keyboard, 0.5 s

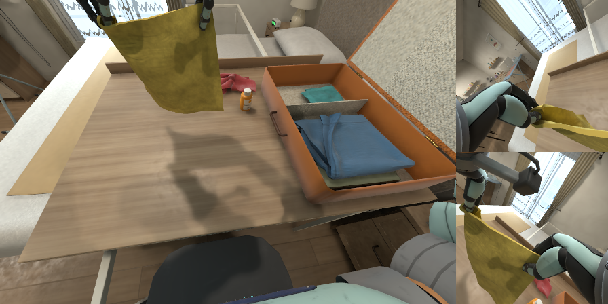R -47 112 381, -29 96 6, -28 -14 95, 1, tips 13 34 104, 18 47 105, 3 48 105. L -229 111 364, -11 99 8, 80 14 -59, 1, tips 12 -33 104, 18 -48 105, 4 -47 104. Base. Head -9 46. Camera 430, 2 83 55, 100 -3 0

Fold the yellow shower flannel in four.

R> x1 L> d1 f1 x1
